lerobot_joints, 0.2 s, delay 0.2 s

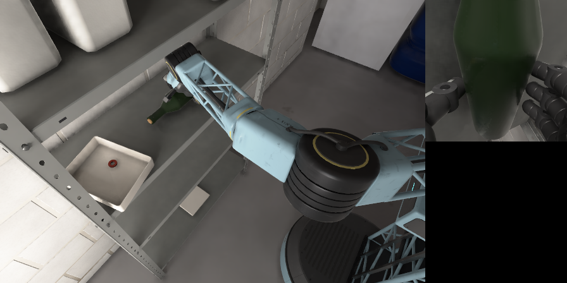R joints -56 82 -79 81 66 50 -12, 918 137 46, 40 -38 -84, 90 0 43, 79, tips 0 -51 175, 30 50 178, 0 51 178, -30 51 178. Torso joints 662. Camera 400 650 701, 36 -47 -81, -79 -61 0
{"j1.pos": -55.7, "j2.pos": 81.8, "j3.pos": -78.9, "j4.pos": 80.9, "j5.pos": 65.6, "j6.pos": 49.7, "j7.pos": -12.2, "grip.pos": 52, "thumb_x.pos": 0.0, "thumb_y.pos": -51.2, "thumb_z.pos": 175.3, "index_x.pos": 30.3, "index_y.pos": 49.9, "index_z.pos": 178.0, "middle_x.pos": 0.0, "middle_y.pos": 51.1, "middle_z.pos": 177.9, "ring_x.pos": -30.3, "ring_y.pos": 50.5, "ring_z.pos": 178.0, "t1.pos": 662.0}

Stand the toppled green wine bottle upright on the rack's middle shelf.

{"j1.pos": -55.9, "j2.pos": 82.1, "j3.pos": -78.8, "j4.pos": 81.3, "j5.pos": 66.2, "j6.pos": 48.6, "j7.pos": -12.2, "grip.pos": 35, "thumb_x.pos": 0.0, "thumb_y.pos": -16.6, "thumb_z.pos": 168.0, "index_x.pos": 30.3, "index_y.pos": 27.4, "index_z.pos": 175.0, "middle_x.pos": 0.0, "middle_y.pos": 28.3, "middle_z.pos": 175.0, "ring_x.pos": -30.3, "ring_y.pos": 27.3, "ring_z.pos": 174.9, "t1.pos": 661.7}
